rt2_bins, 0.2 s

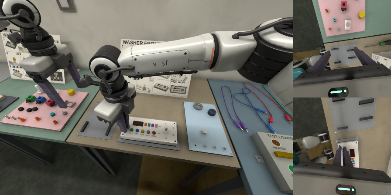R 372 94 71, 0 0 -100, 92 -39 0, 8. L 462 305 148, 0 0 -100, 99 -10 0, 101. Base. Camera 151 4 451, 71 3 -70, 4 -100 0

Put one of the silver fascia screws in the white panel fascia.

0 127 128 124 128 128 128 255 128 128 128 128 128 128 54 128 128 128
